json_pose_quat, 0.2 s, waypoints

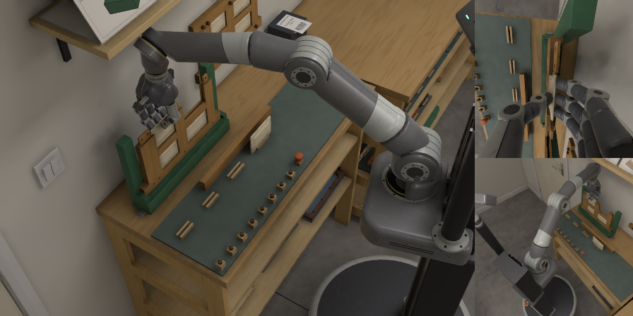R 772 25 265, 10 -2 -100, 96 -26 10, 0, tips 0 -13 176, 30 10 178, 0 10 178, -30 9 178. Base. Camera 113 1133 1505, 24 -62 -75, -95 -31 -5
{"arm": {"position": [0.772, 0.025, 0.265], "rotation": [0.038, 0.793, 0.607, 0.032], "gripper": 0.000, "thumb": [0.000, -0.013, 0.176], "index": [0.030, 0.010, 0.178], "middle": [0.000, 0.010, 0.178], "ring": [-0.030, 0.009, 0.178]}, "base": [0.000, 0.000, 0.000]}

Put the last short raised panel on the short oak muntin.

{"arm": {"position": [0.771, 0.025, 0.260], "rotation": [0.038, 0.796, 0.604, 0.031], "thumb": [0.000, 0.009, 0.164], "index": [0.030, -0.002, 0.173], "middle": [0.000, -0.001, 0.173], "ring": [-0.030, -0.003, 0.173]}, "base": [0.000, 0.000, -0.001]}
